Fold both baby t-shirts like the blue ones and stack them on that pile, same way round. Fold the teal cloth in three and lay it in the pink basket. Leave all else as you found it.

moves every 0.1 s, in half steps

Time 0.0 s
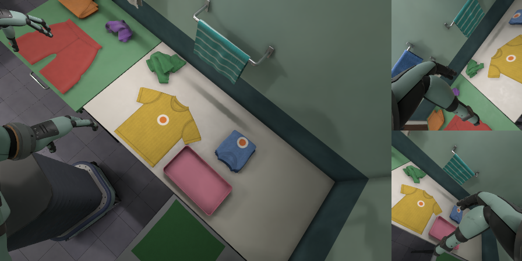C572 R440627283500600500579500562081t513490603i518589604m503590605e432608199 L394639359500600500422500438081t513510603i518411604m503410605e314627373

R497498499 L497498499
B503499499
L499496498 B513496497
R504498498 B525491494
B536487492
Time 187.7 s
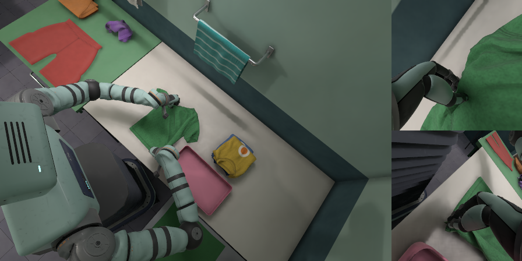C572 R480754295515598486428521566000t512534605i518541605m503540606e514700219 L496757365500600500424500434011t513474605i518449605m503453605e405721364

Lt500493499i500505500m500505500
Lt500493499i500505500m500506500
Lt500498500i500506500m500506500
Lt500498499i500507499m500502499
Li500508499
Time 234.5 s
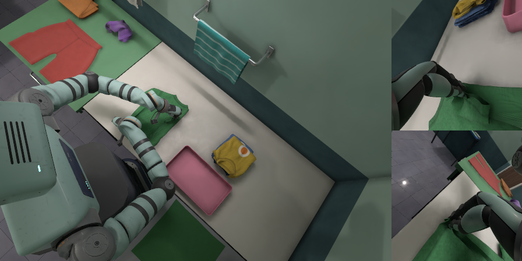C572 R433757333500600500424500565000t511533604i518541605m503542605e490711257 L498751348503600501401503489000t510463605i519459605m503459607e404714370

L477472522496518486500
L473480526492518484500
L472486529490520483500
L472494529489520481500
L471506527489520481500
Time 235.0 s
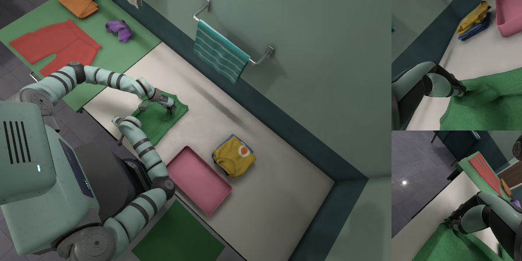C572 R433757333500600500424500565000t511533604i518541605m503542605e490711257 L491747355518598492402518506000t510463605i519459605m503459607e389709377

L471514527490520483500
L473520524492518484500
L477524522493516486500
L482522517495512489500
L489516510497508493500
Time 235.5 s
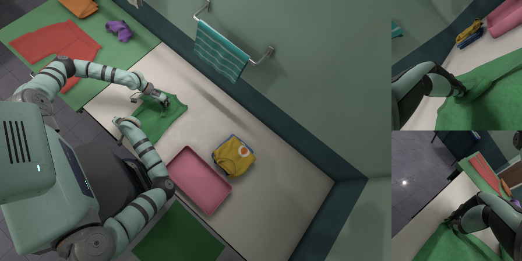C572 R433757333500600500424500565000t511533604i518541605m503542605e490711257 L485752361529594481407532519000t510463605i518460605m503459607e380705380

L495506503
hold
L499498498
hold
L501496497500502500500
L504498494
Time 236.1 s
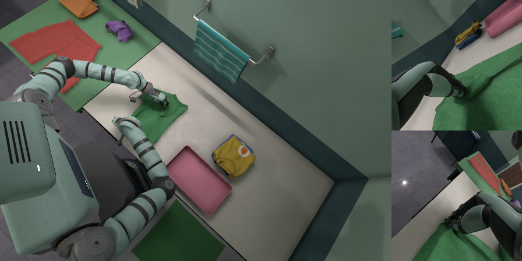C572 R433757333500600500424500565000t511533604i518541605m503542605e490711257 L485754362530593479408534521000t510463605i518460605m503459607e380705380

L506498490
L509498487500502500500
L513500485500504500500
L515500484
L515500484500504500500
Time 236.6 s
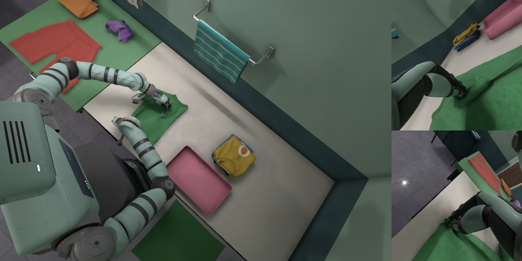C572 R433757333500600500424500565000t511533604i518541605m503542605e490711257 L487754360529593478409534523000t510463605i518460605m503459607e383707379

L511498486
L506498490
hold
hold
hold
hold
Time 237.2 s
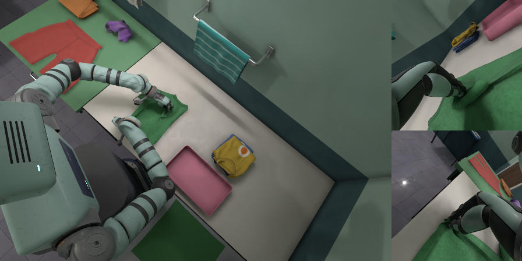C572 R433757333500600500424500565000t511533604i518541605m503542605e490711257 L489755358529593478409534524000t510463605i518460605m503459607e385708379

L499496498503500501500t508466481i496520488m502512492
L498496501t505487494i499503497m500498498
L496496502503502501500t503511499i500486501m501486499
L496496500502502504500t503520500i499484500m501485499
L496496500502502504500t504524500i499479500m502485498
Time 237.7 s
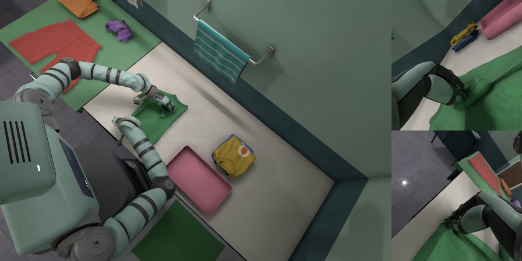C572 R433757333500600500424500565000t511533604i518541605m503542605e490711257 L489755358527594479409532525014t512473604i518447605m503445606e385707379

L496496502504502503500t502516500i499487500
Lt501509499i500494500m500496499
L497496499501500502500i500501500m500499500
L497496499504500503500t500503500i500501500
L496496502504502503500t499501500i500501500
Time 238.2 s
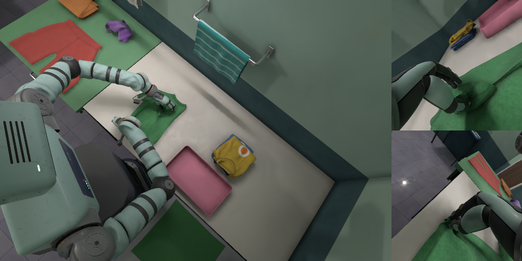C572 R433757333500600500424500565000t511533604i518541605m503542605e490711257 L488754359525595482408529527034t513485604i518439605m504439605e385705380

hold
L497496499501500502500t499499500
L497496499t499499501m500501500
Lt500498501
hold
Lt500498500
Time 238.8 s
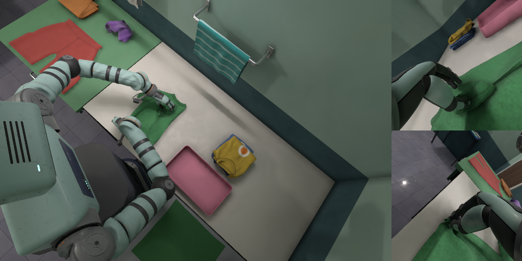C572 R433757333500600500424500565000t511533604i518541605m503542605e490711257 L487754360524595482408528528032t513483605i518439605m504440605e385705380

L499494498503500501500t500502500i500497500m500497500
L496482502504502505500t500502500
L490468507505504506500
L480458514509506509500
L473450522512508512500
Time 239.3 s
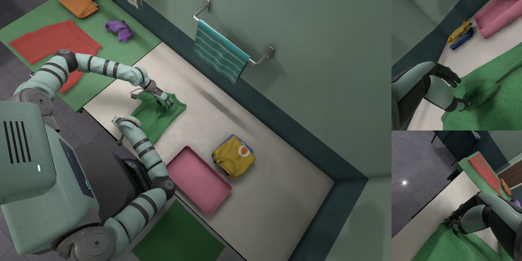C572 R433757333500600500424500565000t511533604i518541605m503542605e490711257 L484747362517598487408521532036t513485604i518436605m504437605e384699384

L467454529515512513500
L464460532514514511500
L460468537511518510500
L456476538509520509500
L455488541509522509500
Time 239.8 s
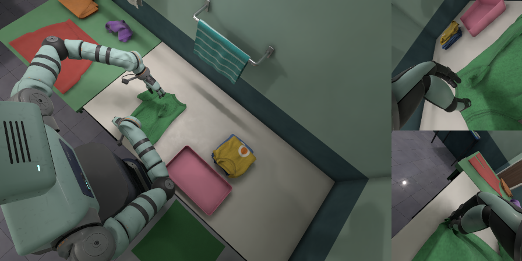C572 R433757333500600500424500565000t511533604i518541605m503542605e490711257 L474739372508600496412509546036t513485604i518436605m504437605e379686388

L453496542507524510500
L455502541504526509500
L458506537505526506500
L467508529504522503500
L477506517501514502500
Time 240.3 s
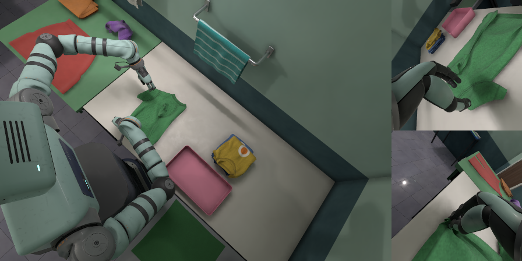C572 R433757333500600500424500565000t511533604i518541605m503542605e490711257 L462741383501600500426501567036t513485604i518436605m504437605e376684389

L488502508501506502500
hold
hold
hold
L503508496500502500500t500497500i500501500
L502522495501504502500t500491499i500505500m500502500
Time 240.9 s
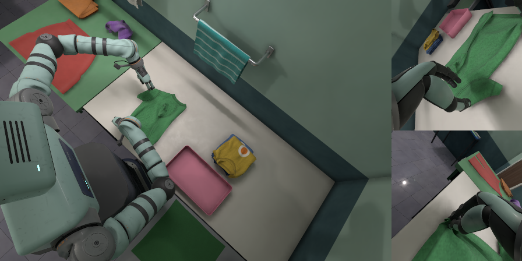C572 R433757333500600500424500565000t511533604i518541605m503542605e490711257 L461742384500600500427500568036t513484604i518436605m504437605e376685388

L504534494501506502500t500497500i500501500m500500501
L504542494500506500500t501491498i500506499m500503499
L502546495502506499500t500504500i500499500m500501500
L500544496502506499500
L500534496
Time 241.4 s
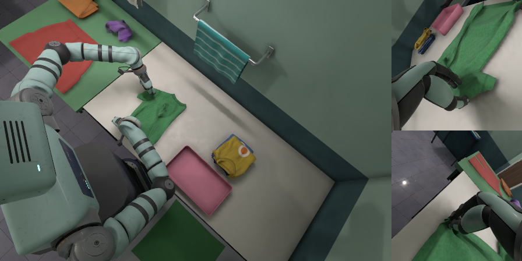C572 R433757333500600500424500565000t511533604i518541605m503542605e490711257 L462754383500600500431500573029t513480604i518439605m504438605e379692386

L498524496
L499510498
L499502498
hold
hold
Lt500496500i500503500m500504500
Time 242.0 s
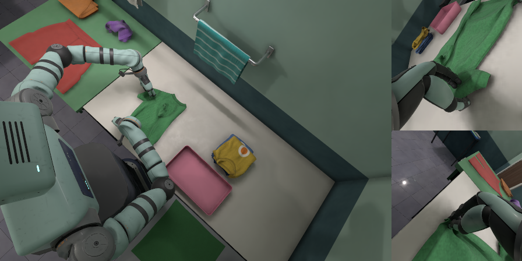C572 R433757333500600500424500565000t511533604i518541605m503542605e490711257 L462757383500600500431500573032t513483604i518439605m504439605e380694386

hold
Lt500496500i500504500m500504500
Lt500497500m500504500
Lt500497501i500503501m500504501
Li500503501m500504501
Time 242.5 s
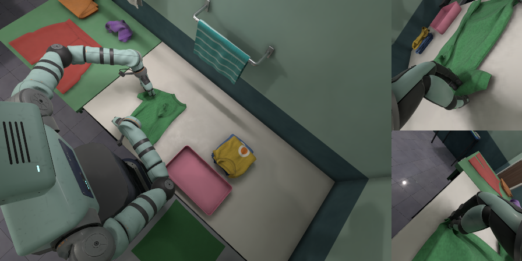C572 R433757333500600500424500565000t511533604i518541605m503542605e490711257 L462757383501600500431500573022t513478605i518443605m504445605e380694386

Lt500496500i500503500m500505500
Lt500495500i500505500m500506500
Lt500494500i500505500m500506500
Lm500505500
Lt500495500i500504500m500506500
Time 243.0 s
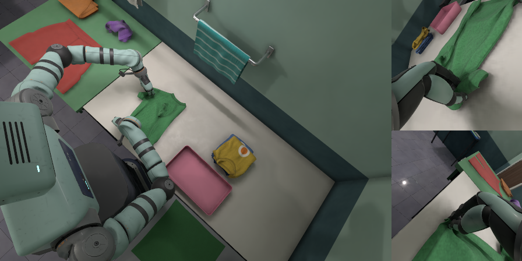C572 R433757333500600500424500565000t511533604i518541605m503542605e490711257 L462757383500600500431500573009t513472605i518450605m504452606e380694386

Lt500494499i500504500m500506499
Lt500494499i500504500
Lt499494500i500504501m500505500
Li500504500m500505500
Lt500493500i500506500m500506500
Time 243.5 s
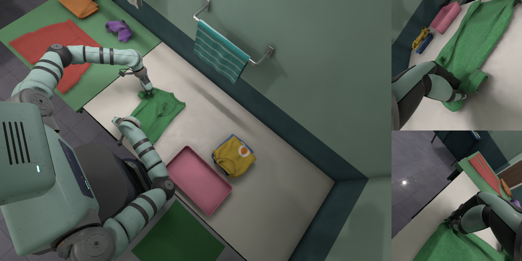C572 R433757333500600500424500565000t511533604i518541605m503542605e490711257 L462757383500600500431500573002t513470606i518454606m503456606e380694386

Lt500489497i500507498m500504498
Lt502474489i499516493m501509495
Lt504461479i497525488m501514492
Lt505458475i498527485m501516491
Lm500515491
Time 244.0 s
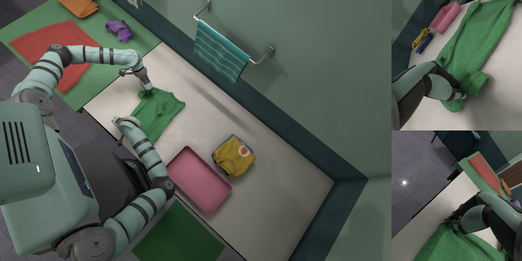C572 R433757333500600500424500565000t511533604i518541605m503542605e490711257 L462757383500600500431500573000t513469606i517457606m504458606e380694386

Li498526485
hold
Lt505458475
hold
R499498498 L497498499
R498494496501500502500 L499490498501500502500
R500486496504500505500 L503478496504498505500
R504478494505500506500 L506464493507496506500
R506476489509500509500 L510458489508494507500
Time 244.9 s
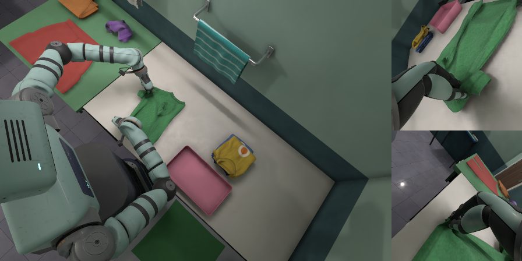C572 R433755333497600502424497565000t511533604i518541605m503542605e491711256 L463753383497600503430496572000t513469606i518456606m504458606e380691387

R508478485510500513500 L517462483511494510500
R511482486512498516500 L522470481513494514500
R513486485514498516500e507524459 L527476476513494514500
R515492484514498516500 L528484476513494514500
R515494484514498516500 L527490474513494514500
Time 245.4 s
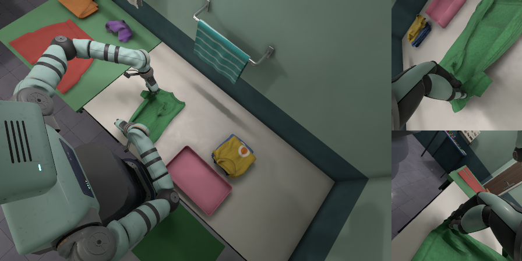C572 R436751330484598514425478563000t511533604i518541605m503542605e494716245 L469746378485598514428479566000t513469606i518456606m504458606e388686389

R515498484514498516500 L527498474513496514500
R516504482514498516500 L526508475513496514500
R516510482511498515500 L524518476511494515500
R513514485510498513500 L522524476510494513500
R512512488510498511500 L517522481510496511500
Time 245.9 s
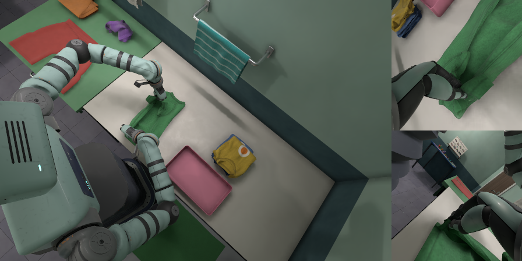C572 R440753326470592525428461558000t511533604i518540605m503541605e494721235 L475750372471593524429462559000t513469606i518456606m504459606e402687387

R508508489506500508500 L511516486508498507500
R503504492 L505510491
R500500496501500502500
hold
hold
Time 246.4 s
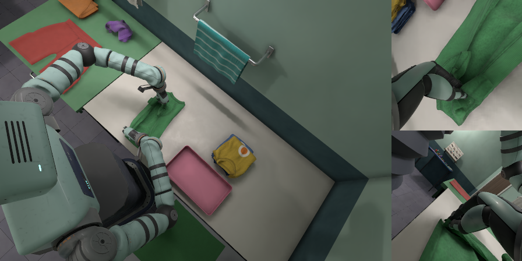C572 R441754325466590527430456557000t511533604i518540605m503541605e493723232 L477753371468591527429458557000t513469606i518456606m504459606e406689385

hold
R500498496 L504496494501498502500
R500498496503500501500 L508496489504498503500
R502498495 L513496485504498503500
R504498494501500502500 L514496482504498503500
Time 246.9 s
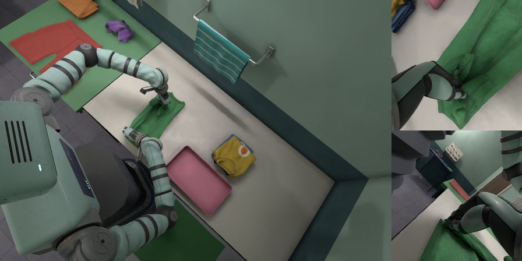C572 R442755324465589528430455556000t511533604i518540605m503541605e492724231 L479753369465590527429456555000t513469606i518456606m504459606e408689384

R503498492502500504500 L516496482504498503500
R503498492 L517496483502496504500
R502498495503500501500 L513496485
R501498497 L506496490503498501500
R501498497 L502496495
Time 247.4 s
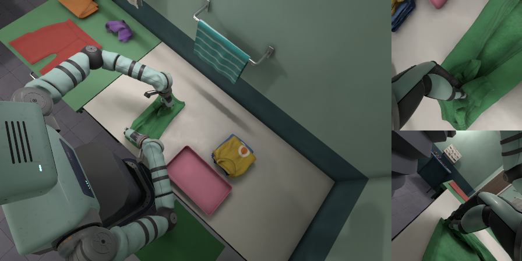C572 R442755323464588529431453555000t511533604i518540605m503541605e492724229 L482753366463588529429453553000t513469606i518456606m504459606e414689382

hold
hold
L499498498
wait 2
R498496496499500498500i496476486 L501496497497500499500
R500496496496500497500t505528485i497483491m501493496 L500496496496500495500t504466482i498520489m500508494
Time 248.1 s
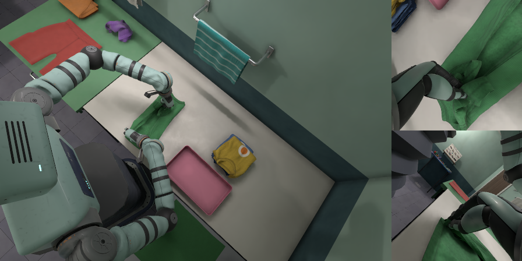C572 R443755323464589529431454556000t511533604i518540605m503541605e492724229 L483753365463589527429454553000t513469606i518456606m504459606e414689382

R501496497496500495500t503508495i499503499m500506499 L500496496497500493500t501488494i500500498m500495498
R501496497497500495500t502489500i500517501m500512500 L501494497497500493500t500510499i500486500m500482501
R500496496496500495500t502484500i500520500m500517500 L500496496496500495500t499515499i500482500m501485500
R500496496496500495500t502481501i499520499m501516501 L500496496496500495500t499518499i499483499m501484500
R501494497497500495500t500490501i500510500m500509501 L503496496495500494500t499510499i500492499m501493499
